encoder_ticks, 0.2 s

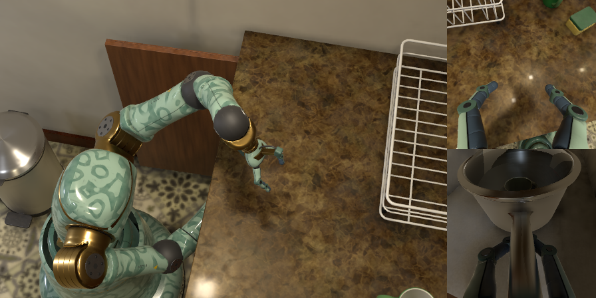R joints 52 -19 -59 63 -21 -58 143, 511 205 563, 78 26 -57, 31 -95 0, 0, tips 0 -5 95, 0 -2 94. L joints 147 19 -72 67 -87 104 -52, 487 47 1054, 55 -15 -82, -26 -97 1, 56, tips 0 34 96, 0 -33 97. Torso joints 90. Camera 503 -511 2308, -9 43 -90, 98 20 -1
2639,1826,1376,2768,1809,1384,3675,0,0,-5,95,0,-2,94,3721,2260,1226,2807,1062,3227,1456,56,0,34,96,0,-33,97,90

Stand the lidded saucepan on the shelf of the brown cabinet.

2638,1827,1375,2765,1806,1388,3679,0,0,-6,91,0,-2,88,3721,2260,1226,2806,1062,3227,1456,56,0,34,96,0,-33,97,90
